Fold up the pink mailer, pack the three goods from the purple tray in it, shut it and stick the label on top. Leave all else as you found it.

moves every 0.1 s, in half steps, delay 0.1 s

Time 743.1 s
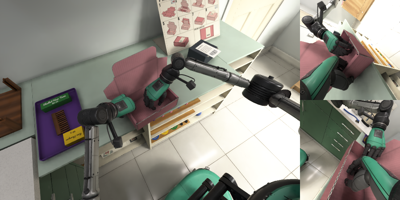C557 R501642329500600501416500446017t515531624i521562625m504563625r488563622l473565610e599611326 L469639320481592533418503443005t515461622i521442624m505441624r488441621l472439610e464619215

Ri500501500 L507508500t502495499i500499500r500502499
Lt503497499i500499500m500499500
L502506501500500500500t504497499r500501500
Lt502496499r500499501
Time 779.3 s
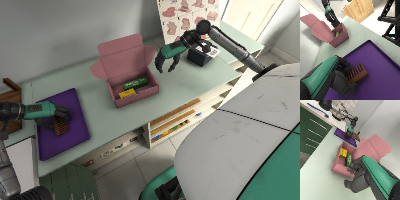C557 R513621364483598496403483482026t515526624i521568625m504568626r488568622l473570610e612608335 L396642310501600500415501447046t516484624i521423625m504423625r488427621l472410609e422605236

L507432497499494502500t500484497i500508499m500506499
L515402490499484502500
L528404496500470500500
L543434507501456498500t502485497i500510498m500508498r500501500
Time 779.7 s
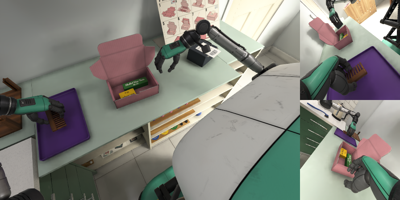C557 R513621364483598496403483482026t515526624i521568625m504568626r488568622l473570610e611608335 L399624310500600500423499437042t515480624i520425625m504423626r488429621l472410609e420601231

L558466523501446498500
L573480537501440498500
L587484550501434498500
L599486557501432498500r500501500
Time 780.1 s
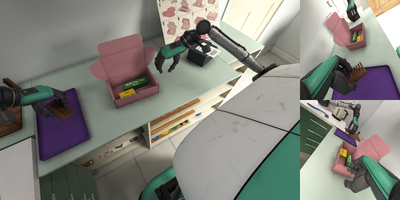C557 R513621364483599496403483482026t515526624i521568625m504568626r488568622l473570610e611608335 L411618316500600500452499412042t516481624i520425625m504423626r488430621l472410609e419603224

L607490559501434498500
L610492561501436498500e510500546
L610494561501442498500e517498566
L607496559501452498500
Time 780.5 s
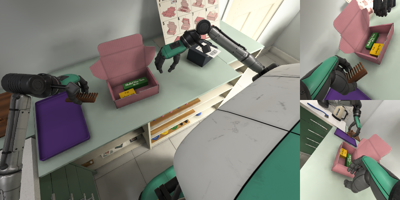C557 R513621364483599496403483482026t515526624i521568625m504568626r488568622l473570610e612608335 L437616332500600499504499400042t516481624i520425625m504423626r488431621l472410609e421604233

L607500555501458498500
L606502552500464500500
L609506551500468500500
L611510552500472500500
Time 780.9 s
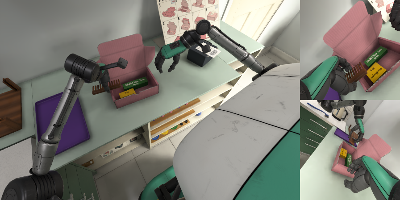C557 R513621364483599496403483482026t515526624i521568625m504568626r488568622l473570610e611608335 L457617343500600499529499404042t516481624i520425625m504423626r488431621l472410609e430604253

L588508541502480501500
L543502518
hold
hold
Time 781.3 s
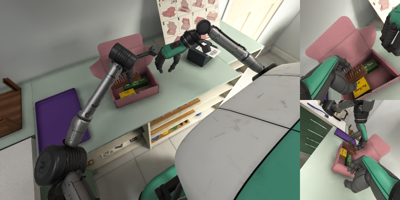C557 R513621364483598496403483482026t515526624i521568625m504568626r488568622l473570610e612608335 L471618350500600500540500408042t516481624i520425625m504423626r488431621l472410609e437604263

hold
hold
L510526506
L518552509
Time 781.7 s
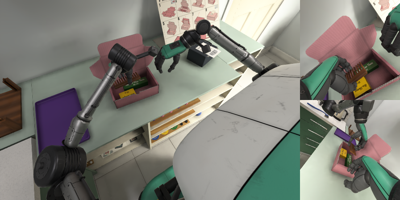C557 R513621364483598496403483482026t515526624i521568625m504568626r488568622l473570610e612608335 L471619350500600500540500408042t516481624i520425625m504423626r488431621l472410609e437605263

L513562505e502522492
L503560502e497520486
L498550499
L501534498
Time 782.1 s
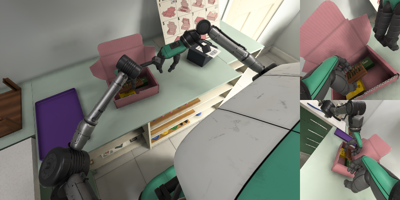C557 R513621364483599496403483482026t515526624i521568625m504568626r488568622l473570610e612608335 L473632351500600500540500408042t516481624i520425625m504423626r488431621l472410609e437610261

L500514500
hold
hold
hold
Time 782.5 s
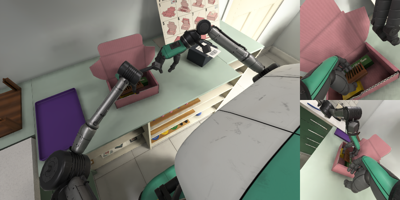C557 R513621364483598496403483482026t515526624i521568625m504568626r488568622l473570610e612608335 L473634351500600501540501408042t516481624i520425625m504424625r488431621l472410609e437611260

Lt500492499i500504499m500504499r500501500
Lt500499500i500499500m500500501r500501500
Lt500501500m500499500r500499500l500499500
L500508500t500501500i500498500m500498500r500497500l500498499
Lt500502500i500497500m500497500r500496500l500497499
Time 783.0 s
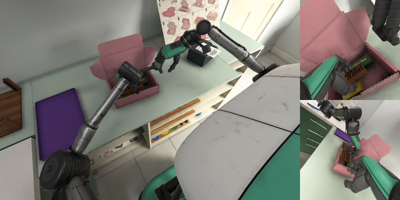C557 R513621364483598496403483482026t515526624i521568625m504568626r488568622l473570610e612608335 L473634351500600501540501408044t516484624i520425625m504424624r488430621l472410609e437611260

Lt500502500i500496500m500496501r500496500l500496499
Lt500503500i500494501m500494501r500496500
Li500493501m500495501l500499500
Li500492501m500498500r500499500l499500500
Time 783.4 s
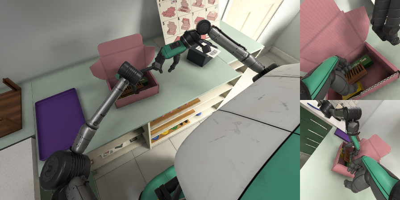C557 R513621364483598496403483482026t515526624i521568625m504568626r488568622l473570610e612608335 L473635351500600501540501408052t516486624i520420625m503418625r488425621l473408608e437611260

Li500495500l500502501
Li500501500m500501500r500499500l500503501
Li500503500m500501500l500504501
Ll499501500
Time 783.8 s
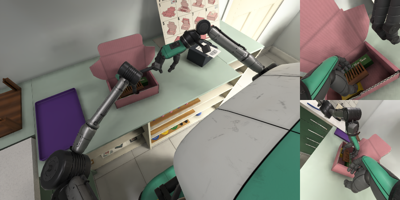C557 R513621364483598496403483482026t515526624i521568625m504568626r488568622l473570610e612608335 L473635351500600500540500408054t516487624i520418625m503418625r488424621l472411609e437611260

Ll499501500
Ll500502500
R480506495 L501478498l500503500
R443516487500498500500 L501440498l501503500
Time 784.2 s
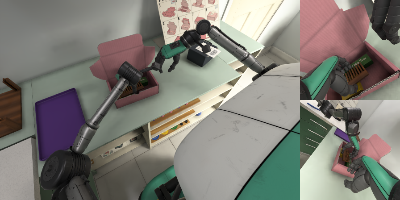C557 R510622363483598496403483481026t515526624i521568625m504568626r488568622l473570610e610608335 L473632351500600500540500408053t516487624i520419625m503418625r488424621l472414609e437610261

R437530485 L490416497r500496500
R464540490 L471416490t500501500i501499500r500494500
R491536495 L472402481508502502500t499499500i501500500r500499500l500504500
R501516498 L492374474523508509500t500494500i501503500m501502500e476454490
